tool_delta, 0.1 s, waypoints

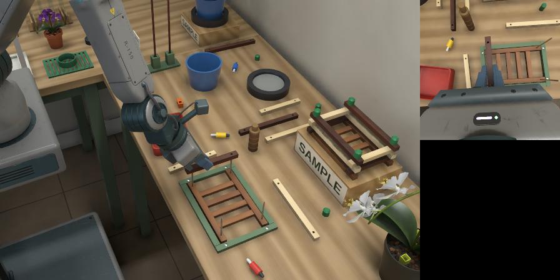R -4 748 712, 51 83 23, 43 -1 -90, 13. Base. Camera 828, 1 69 72, 100 -1 0

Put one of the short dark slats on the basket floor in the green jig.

R496500506500501499487 B499500500
